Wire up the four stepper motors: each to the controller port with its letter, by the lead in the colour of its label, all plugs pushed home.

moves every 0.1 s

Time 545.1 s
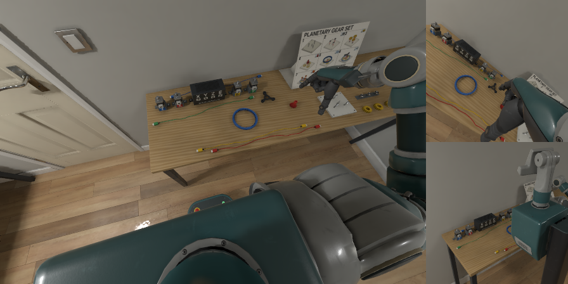C565 R581593335499600500473500596072t515488623i515606624m506544575r490540566l478539560e612592248

R499520500e500522500
R499520499e500522500
R499521499e500523500
R499523499e499524499
R499521499e500522499
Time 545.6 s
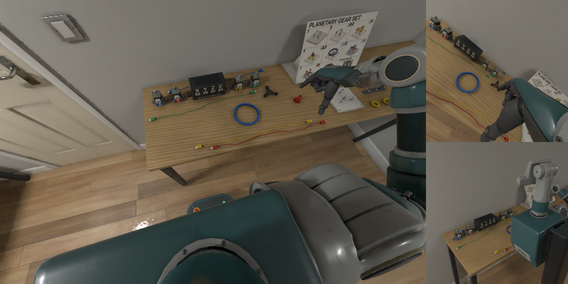C565 R581593335499600500473499596072t515488623i515606624m506544575r490540566l478539560e612592248

R499521499e500522500
R499522499e500523500
R499524500e499525499
R499522499e499523500
R499521499e500523499
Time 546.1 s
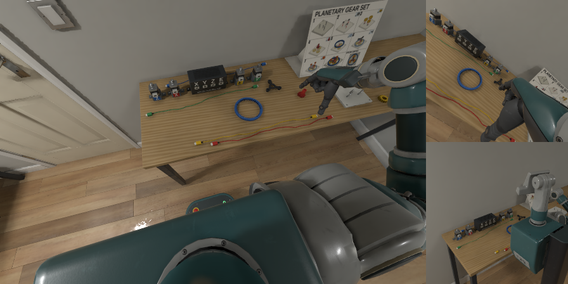C565 R582594335499600500473500596072t515488623i515606624m506544575r490540566l478539560e612591248

R499522499e500523500
R499522500e500523500
R499519500e500522501
R499514499e501518503
R499508499e501512502
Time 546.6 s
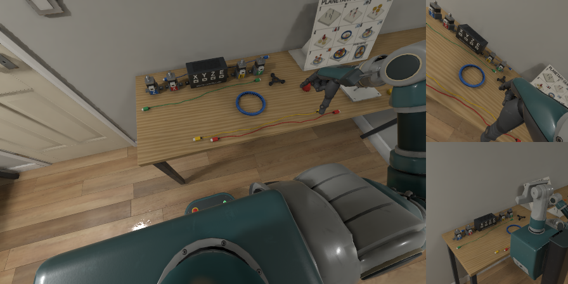C565 R582592335499600500473500596072t515488623i515606624m506544575r490540566l478539560e612591249

hold
hold
hold
hold
hold
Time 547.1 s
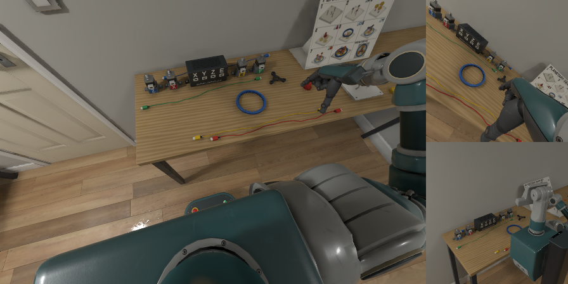C565 R582591335499600500473500596072t515488623i515606624m506544575r490540566l478539560e612590249

Re496508503
Re490517509
Re486522513
Re485522515
Re484522516
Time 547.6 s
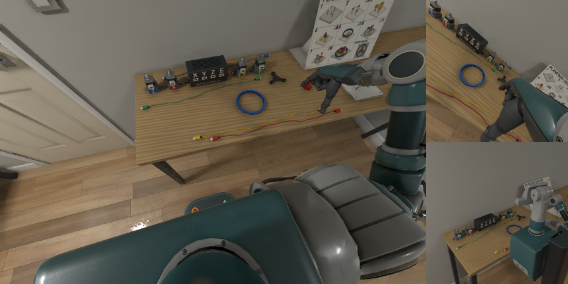C565 R582592335499600500473499596072t515488623i515606624m506544575r490540566l478539560e608597254

Re483521517
Re482520518
R498496502t500505501i500495501e488512518
R495490509500500499500t500511502i500490502e498498518
R491483520500500497500t500512501i500488501
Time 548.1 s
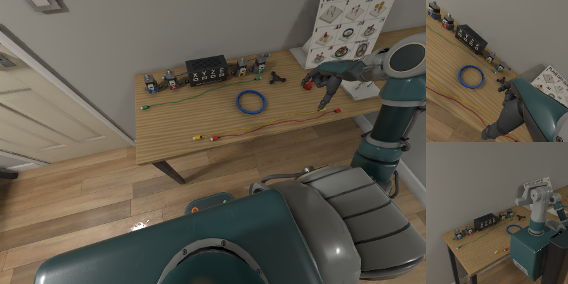C565 R580589337500600500473500596060t515496625i515598625m506544575r490540566l478539560e601604263

R487478531501499495500t500512500i500487500
R483481541502499493500t500510500i500489500
R479489548503499492500t500511500i500488500
R477496550503499491500t500512500i500488500
R479499548504499491500t500510500i500488500
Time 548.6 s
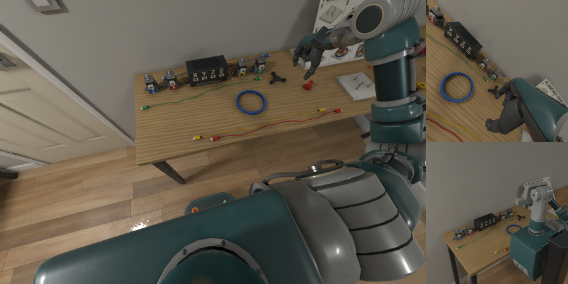C565 R572583360514599503472501596032t515514625i515577625m506544575r490540566l478539560e610583277

R481500545504499492500t500509500i500488500e498471530
R482501543504499493500t500509500i500495500e483495537
R481501544504498492500t500509500i500495500e472511541
R479502546504498491500t501507499i501490498m500500499r500500499l501500499
R477502549504498490500t500501500i500498500m500500499r499500500l501500500
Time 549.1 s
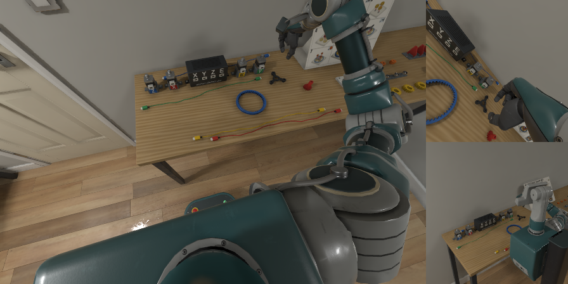C565 R564583383528596508470501595013t516526624i516564625m506544574r490540566l479539560e601578296

R476507551505498489500t500505499i500496499r500500499
R476515550505498489500t499500500i499503501m500500501r500500501e459512533
R479529542505498489500
R483542532504498489500
R489552521504498489500
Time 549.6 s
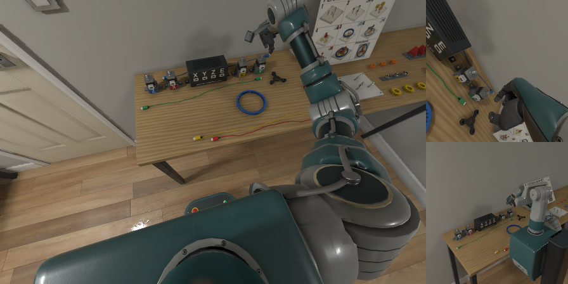C565 R556593403544589514468501595014t515527624i515567626m506544575r490540567l479539560e584584310

R492557513504498490500r500500499
R493558508504498491500
R494556506504498492500
R495547505503498494500
R496535503
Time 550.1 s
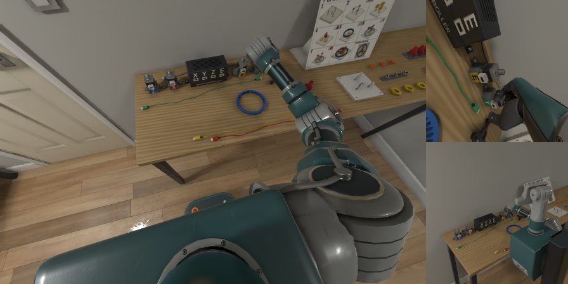C565 R553622410556580520466501594014t515526624i515567626m506544575r490540566l479539560e579594308

R498520501501499499500
R498508500
hold
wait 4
R499498498
hold
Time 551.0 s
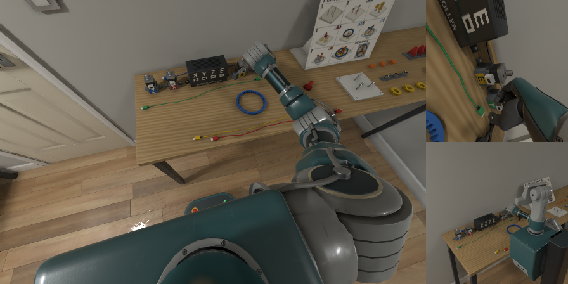C565 R553625410556580521465500594014t515526624i515567626m506544575r490540566l479539560e578596307

hold
R500499498
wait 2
R502503499501501499500
R506508498501502499500
R508514497500502500500
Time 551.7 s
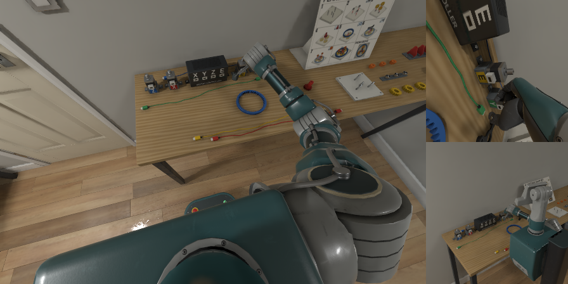C565 R554626410557579521466500594014t515526624i515567626m506544575r490540566l479539560e578596306

R509517497500503500500
R507517498
R503515498
R501510498
hold
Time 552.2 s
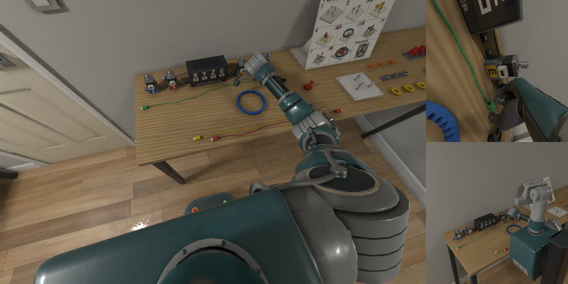C565 R557635409558580519469500595014t515526624i515567626m506544575r490540566l479539560e578598305

R499500499
hold
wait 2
R500501499
R500503499
R500504499
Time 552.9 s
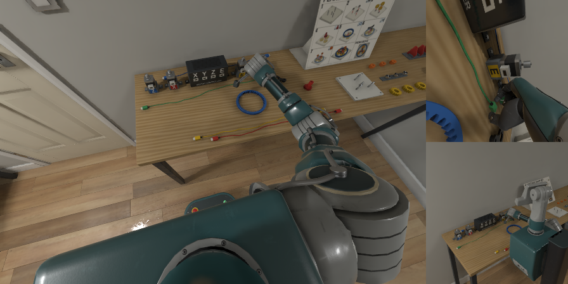C565 R557636410558580519469500595014t515526624i515567626m506544575r490540566l479539560e578599305

R499504499
R499499499
Ri500501500
R500499499i500501500
hold
hold
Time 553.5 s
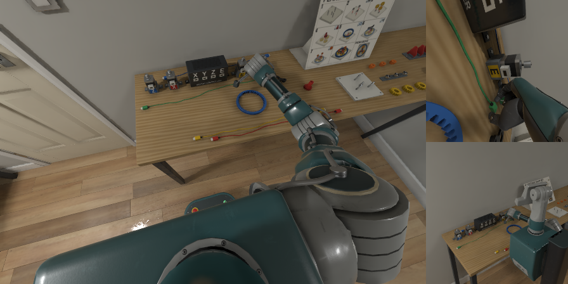C565 R557636410558580519469500595014t515526624i515567625m506544575r490540566l479539560e578599305

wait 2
Rt500505500i500495500
hold
Ri500494500
Rt500504500i501494500
R499498498t500504500i501494500
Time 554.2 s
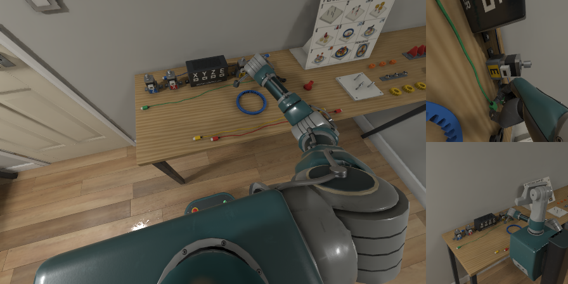C565 R557636410558580519469500595006t515531624i515562626m506544575r490540566l479539560e578599305

Rt500504500i501493500
R500499499t501503499i501494498m500500499l500500499
Rt501509497i501490496m500500497r500500498l500500498
Rt501509497i501492496r500500497l501500497
Rt501507498i501494498m500500497r500500497
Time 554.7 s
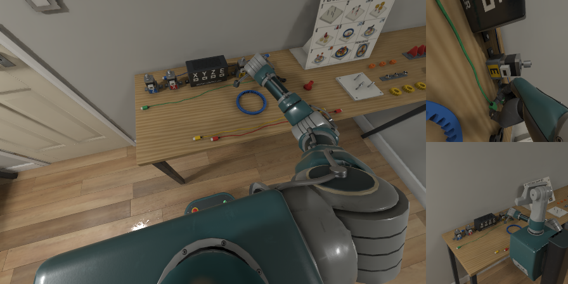C565 R557636410558580519469500595004t515532624i516559625m506544572r490540564l479539557e578599304

Rm500500497r500500497l501500497
R499499499m500500497r500500497
Rt500506498m500500497r500500497l500500498
hold
Rm500500497r500501498l500501498
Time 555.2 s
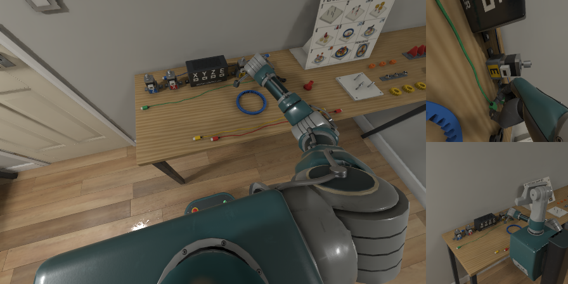C565 R557636410558580519469500595004t515532624i516559626m506544568r490540560l479539554e578599305

hold
hold
Rm500500498r499501499l500501499
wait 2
R498490498500499500500t501508498i501493498r500501499
R496478497500497500500i501492498
R495465495501491500500t501509498m500500499r500501499l500500499
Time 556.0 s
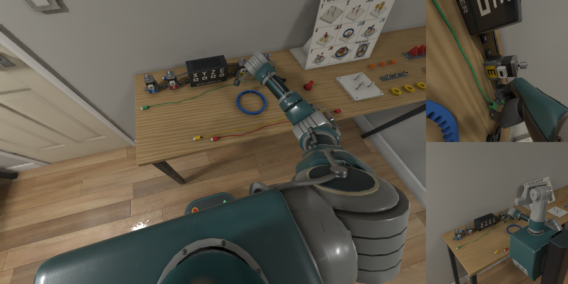C565 R557634409557580519468500595004t515532624i516559626m506544565r490542558l478541552e579598305

R494458494500485500500i501492497r500501499l500501499
R492456492500482500500i501491497m500501499
R488458491500480501500t501511497i502489496m500501499r500501499
R483465488500480501500t501509497i501491497
R479470485500480501500t502511497i502489496
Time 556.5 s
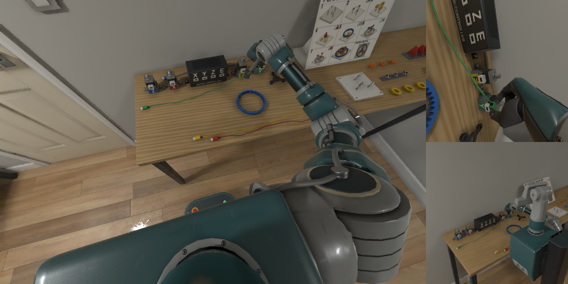C565 R552614406550579535443500582004t515533624i516559626m506545563r490543556l478542551e589590303

R474477482499480500500t501513496i502487495
R472482481499480500500t502515495i503485494
R471487481500480501500t502517494i503484494
R470490481500479501500t502519493i503482493
R470493480499479500500
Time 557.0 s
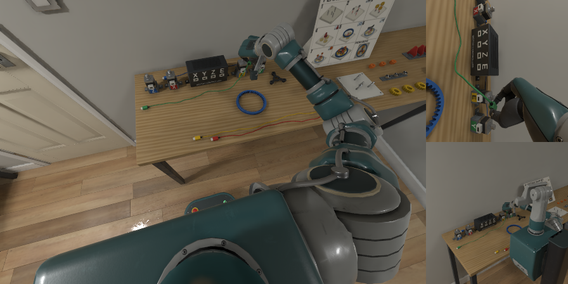C565 R539604398534579550418500557004t515533624i516558625m506545563r490543556l478542551e594585300

R469495481499480500500t502515495i502485494
R469498481500480501500t502517494i503483493
R469500482500480501500t502518494i503482493
R468503482500480501500
R467505483500480500500t502512496i502487496m500500499l500500499
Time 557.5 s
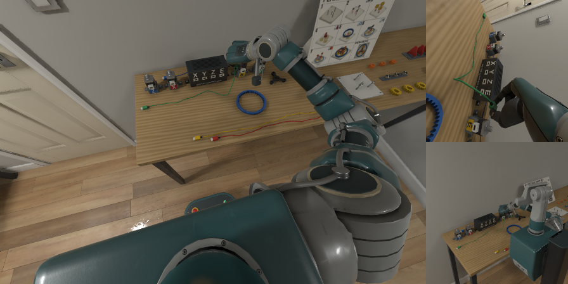C565 R521604389513579559402500521004t515533624i516559625m506545563r490543556l478542551e594585301

R466509483499480500500t501507498i501492498r500500499
R466511484499480500500t501508498i501491497
R465513484500480501500t501510497i502489496
R463514486500480501500t501513496i502487495
R462516496500483500500t501508498i501492498
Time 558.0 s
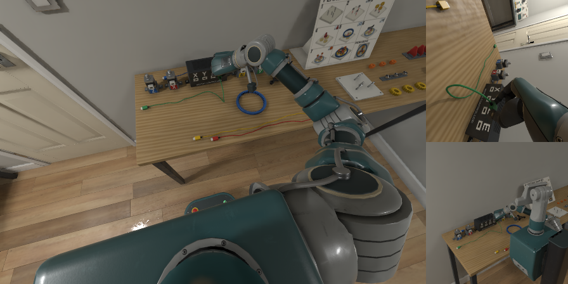C565 R505609382493579560401500489004t515533624i516559625m507545562r490543555l478542550e588589304

R464516510500487500500
R473514517500492500500
R483510516t502509498i502491497
R492504509500500500500t501508498i501492497
hold
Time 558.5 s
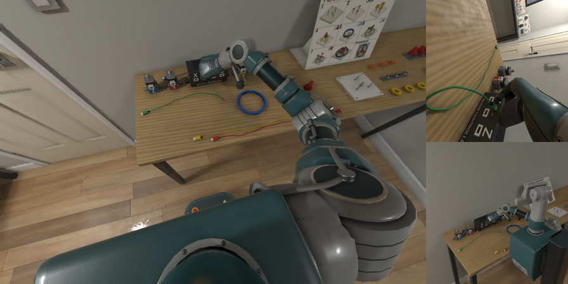C565 R491616387484580558404500473005t515532624i516559626m507545562r490543555l478542550e576593310

hold
hold
hold
R499508501
R498516504501501500500
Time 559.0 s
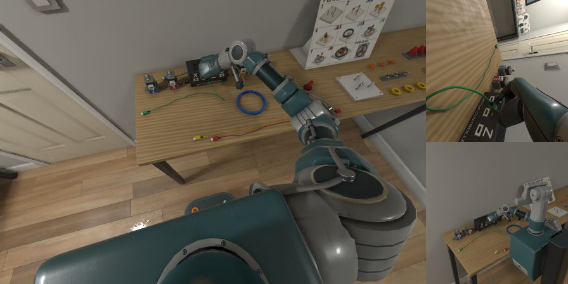C565 R490616388484580558404500473005t515532624i516559625m507545562r490543555l478542550e576593310

R496524505501502500500
R496524506502502500500
R496519507
R496509508501501500500
R497502506
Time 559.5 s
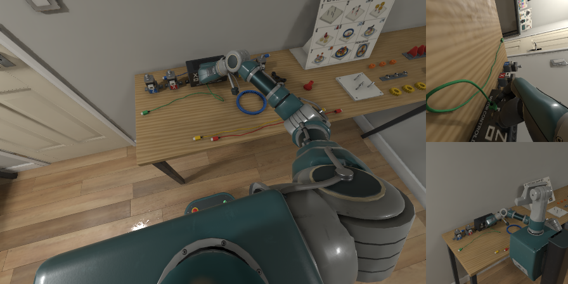C565 R489626392485579560403500476005t515532624i516559625m507545562r490543555l478542550e572597310

R499500502
hold
hold
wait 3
R499499499
R498498499
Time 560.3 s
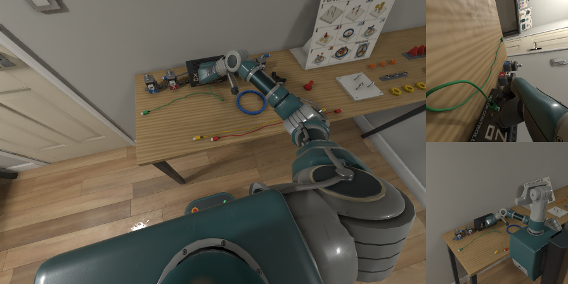C565 R489626393485579560403500476005t515532624i516559625m507545562r490543555l478542550e571597310

R498498500
R498499501
R498500502
R498500503
R498499503
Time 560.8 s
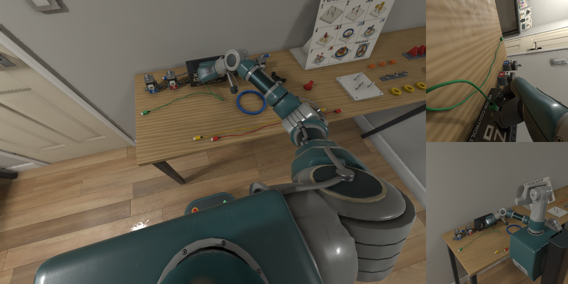C565 R488626394485579560403500476005t516532624i516559625m507545562r490543555l478542550e570597311

R498499504t501510497i502491497
Rt500512496i502489496
Rt500514495i502488496
Rt499516495i502486495
Rt499518494i502484494
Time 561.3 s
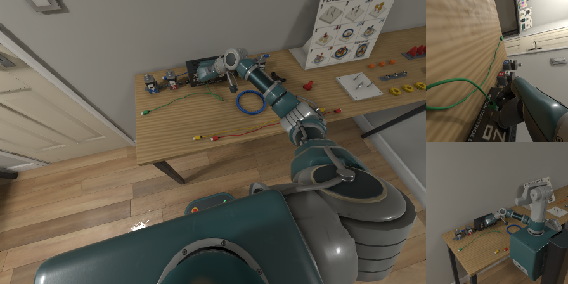C565 R487626395485579560403500476004t517533624i516558625m507545562r490543555l478542550e569596312

Rt500519493i503482493
R500500502t500523491i504478491
R500500504
R500500505t500523491i504477490
R499499507
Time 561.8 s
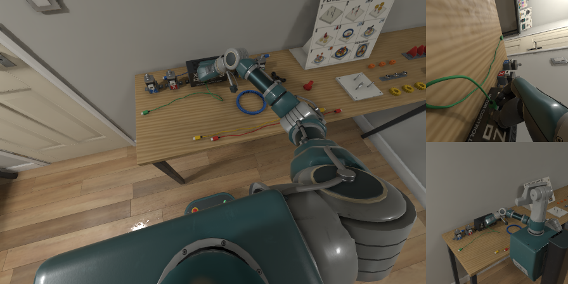C565 R487626395485579560403500476003t517534623i516559625m507545562r490543555l478542550e569596312

R499499508
R498500509
R498501508
R498501507
R498501508
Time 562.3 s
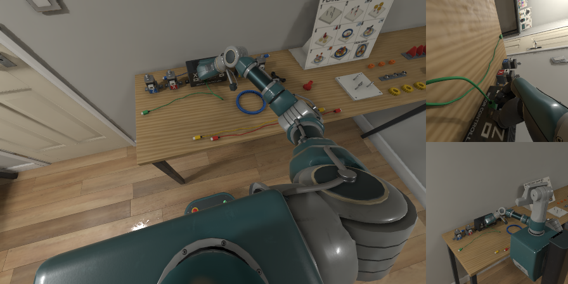C565 R487626398485579559403500475003t518534623i519559626m506545562r490543555l478542550e567596314

R498501509
R498501506
R499501501
R500501498
hold
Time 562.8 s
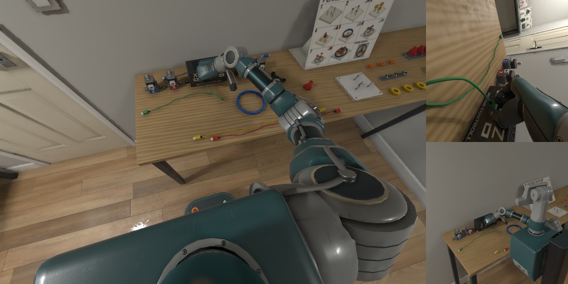C565 R487626397485579560403500476003t518534624i519559626m506545562r490543555l478542550e568596313

Rt500522491i501476489
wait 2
R499500500t501517494i502482492
R499500499t500506498i500494498
R499500498t500499500i500501500
Rt500499500i500501500
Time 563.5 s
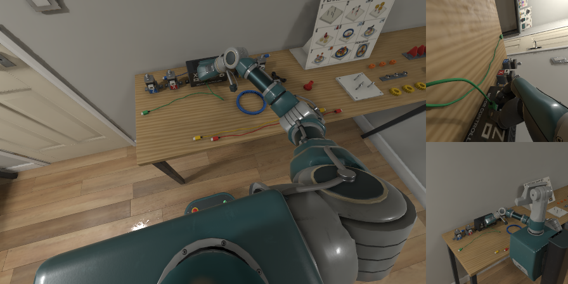C565 R487626396485579560403500476005t517532624i517559625m506545562r490543555l478542550e568596312

R499498497t500499500i500502500
R498497496t500499500i500502500
R495493493499501500500t500495500i499506500m500499502r500499501l500499501
R491489489498502500500t499495500m500498506r500499502l501497503
R488484485495506499500t499496500i498504500m500498507r500499505l501499504
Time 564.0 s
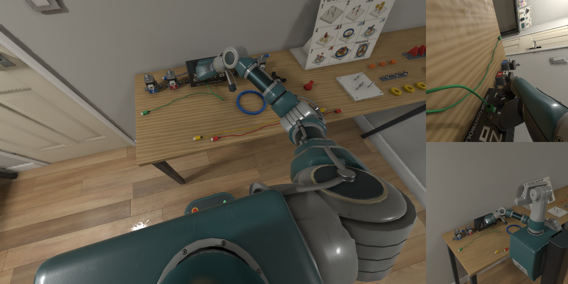C565 R486624394486580559403500477014t516526624i517565625m507544565r490542557l478541552e569596312

R485483482490511498500t498498500i498502500m500499507r500499504l500500505
R482484481487514498500t499501500m500500506r500499506l501499505
R478487482486514499500m500501503r500499505l500500503
R476492483486514499500m500500502r500499504l500500502
R476495486486515500500m500500502r500500502l500500502
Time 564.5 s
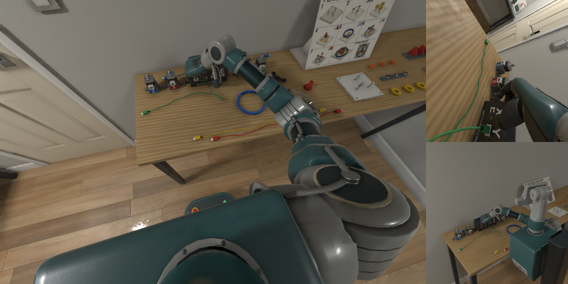C565 R479618385498589545400500497015t515526624i515567625m507543573r490541564l478540558e563594316

R476498487486515501500
R476498488486515501500r500500501
R476498488486514502500
R477499488487514503500
R478499489487515504500
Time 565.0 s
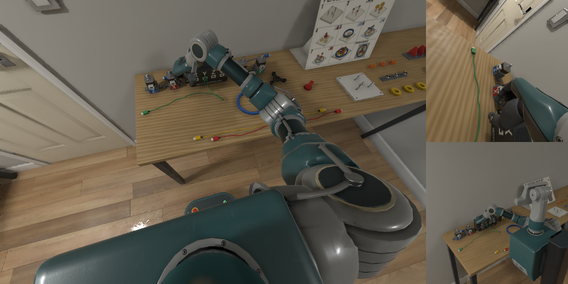C565 R467617378505598521402500522014t515526624i515567625m507543574r490540566l478539559e551594319

R478499489487515504500e482500503
R478499489487515505500
R479500489488515506500
R479500489488515507500
R479500489488514507500
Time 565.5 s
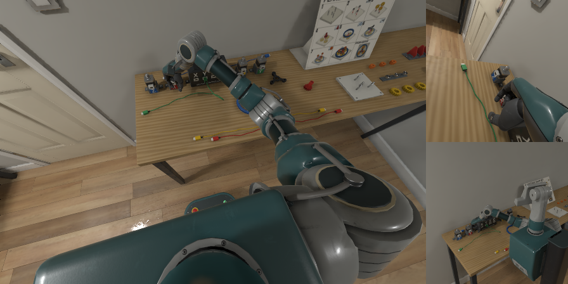C565 R455617372497600495413500549014t515526624i515567625m507543574r490540566l478539559e543596319

R479500488488514508500
R479500488489515508500
R479500487490515509500
R478500487490515509500
R478501487491514510500
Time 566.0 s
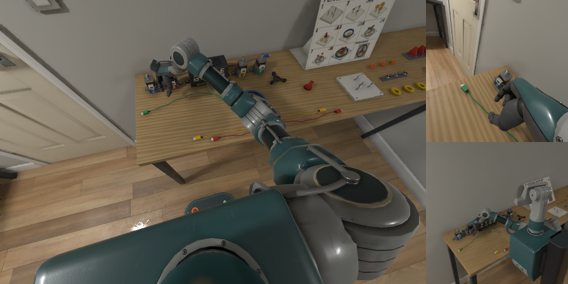C565 R444617366478595479429500570014t515526624i515567625m507543574r490540566l478539559e537601316

R478502486491514510500
R478506486492515511500e498511491
R479511487492515511500e500511490
R482517488493514511500e500516485
R485521489494513511500e501518483
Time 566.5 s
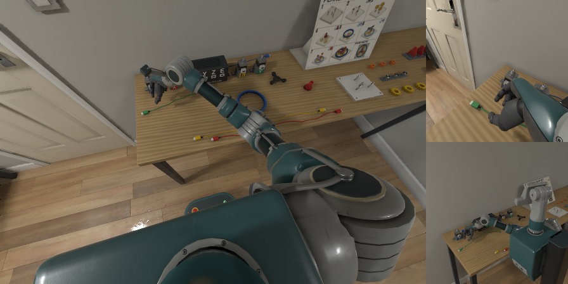C565 R433621360455585473449500586014t515526624i515567625m507543574r490540566l478539559e535608310

R488522491496509508500e504512489
R492519493498505505500e502507493
R495512496e500504496
R497504497500501500500
hold
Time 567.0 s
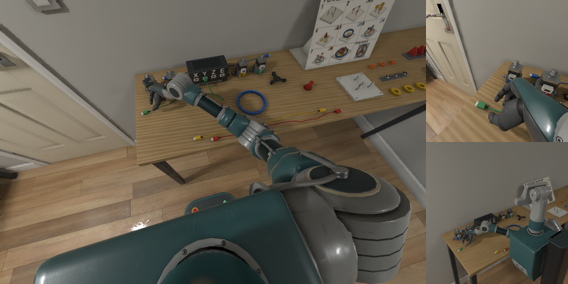C565 R429629357446580474457500590014t515526624i515567625m507543574r490540566l478539559e536612306

hold
R500500499500500500500
hold
hold
R500501499
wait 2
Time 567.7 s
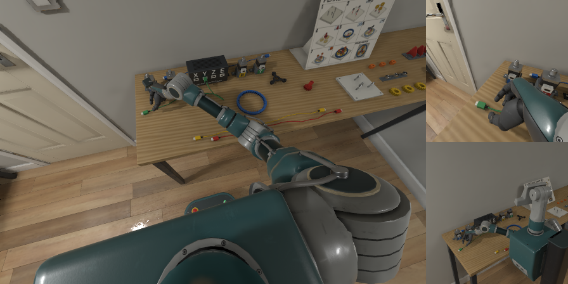C565 R429629357446580474457500590014t515526624i515567625m507543574r490540566l478539559e536612306

hold
R491500497
R483501495
R477504493500501500500
R478509493
R485513495
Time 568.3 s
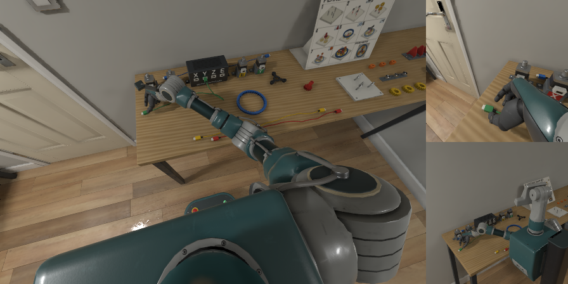C565 R422630356446580474458500591014t515526624i515567625m507543574r490540566l478539559e530613305

R494515497
R499512499
R500510499
hold
R500503498
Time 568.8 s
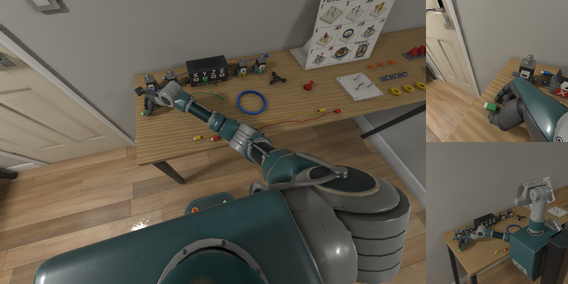C565 R420636355445580475458499591014t516526624i515567625m507543574r490540566l478539559e528614304

hold
Rt499500501
hold
Rt499504500i500495500
R499501499t499505500
Rt499506500i500494500
Rt499505500i500494500
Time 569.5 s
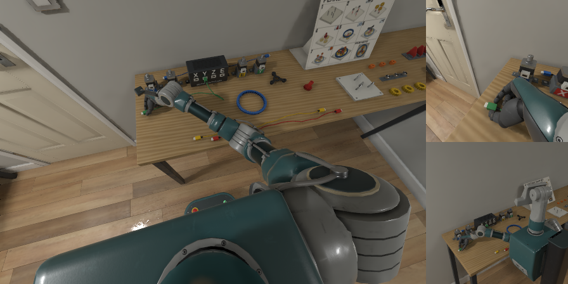C565 R420635355445580475458500591008t516530625i515563626m507543574r490540566l478539559e528614304

Rt499505500i500494500
Rt499506500i501494500
Rt500505498i501495498m500500499
R500502498t500510496i502490496m500500497r500500498l501500498
Rt500516494i502485494r500500497
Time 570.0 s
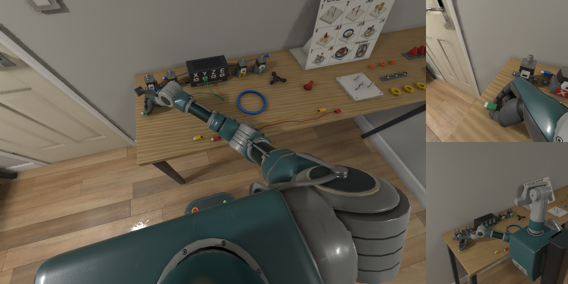C565 R420636355445580475458500591003t516533624i516559625m507543573r490540565l479539558e528614304

Rm500500497l501500497
Rm500500497r500500497
Ri503485495m500500497r500500497l500500498
Rm500500497r500500497l500500498
hold
Rm500500497r500500497l500501498
